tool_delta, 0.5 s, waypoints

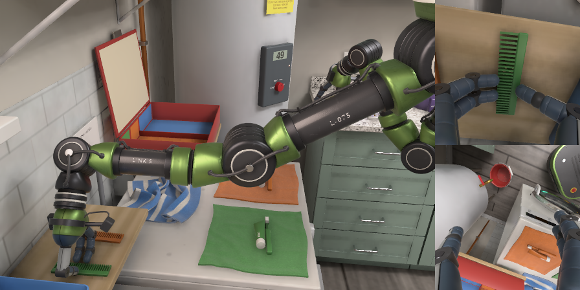R 388 435 1248, -16 98 13, 31 18 -93, 126, tips 0 -75 146, 12 74 147, -12 74 147. L -285 574 614, 0 100 0, -8 0 -100, 20, tips 0 19 128, 12 -19 130, -12 -19 130. Base. Camera 628, 0 42 91, 100 -1 0

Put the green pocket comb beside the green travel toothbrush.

R500500500499500501500i500500500m500500500 L521501502500501500498t500499500i500501500m500501500 B500501500
